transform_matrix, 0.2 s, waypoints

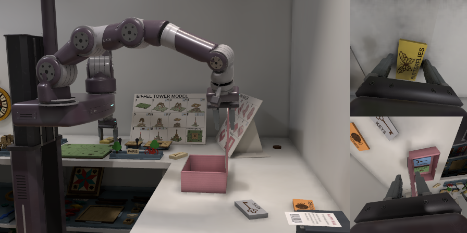R 613 -179 1008, 3 38 -92, -100 -1 -4, 36. L -91 643 773, 1 5 -100, -99 13 0, 80. Base. Camera 680 -1350 1208, -19 97 -15, 98 19 -2
right matrix: 0.023 -0.999 0.031 0.613 -0.924 -0.010 0.383 -0.179 -0.382 -0.038 -0.923 1.008; gripper: 0.036
left matrix: -0.133 -0.991 0.006 -0.091 -0.990 0.133 0.054 0.643 -0.054 0.001 -0.999 0.773; gripper: 0.080
base: 0.000 0.000 0.000

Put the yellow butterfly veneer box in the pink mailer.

right matrix: 0.020 -0.999 0.038 0.614 -0.922 -0.004 0.388 -0.178 -0.388 -0.043 -0.921 1.008
left matrix: -0.131 -0.991 0.005 -0.092 -0.990 0.132 0.058 0.644 -0.058 0.002 -0.998 0.770; gripper: 0.070
base: -0.001 0.000 0.000
